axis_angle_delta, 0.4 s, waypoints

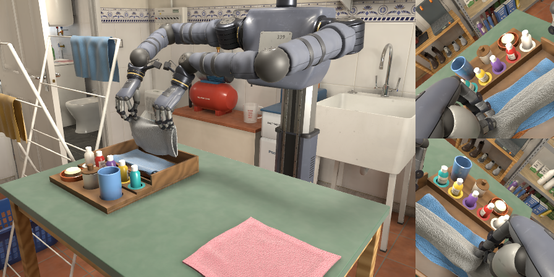R 440 -384 175, -13 10 -99, 99 10 -12, 0, tips 11 57 117, 21 52 126, 4 68 127, -12 64 122, -28 68 109. L 450 -213 175, -13 -10 -99, -98 13 12, 0, tips 18 -39 124, 22 -55 127, 5 -53 126, -13 -47 122, -28 -49 109. Base. Camera 1237 634 507, -73 -61 -32, -64 77 -1

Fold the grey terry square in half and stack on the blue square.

right position: -1.1 -0.1 0.3; rotation: 0.17 -0.86 0.47 1.1; thumb: 0.9 1.8 -1.2; index: -0.2 -2.1 -1.1; middle: 0.1 -1.5 -0.6; ring: 0.0 0.0 0.0; little: 0.0 0.0 0.0
left position: -1.0 0.1 0.4; rotation: 0.18 -0.98 -0.02 1.0; gripper: 0.0; thumb: 0.2 -3.6 -1.9; index: -0.3 2.4 -1.1; middle: 0.0 1.1 -0.6; ring: 0.0 0.0 0.0; little: 0.0 0.0 0.0
base: 0.0 0.0 0.0
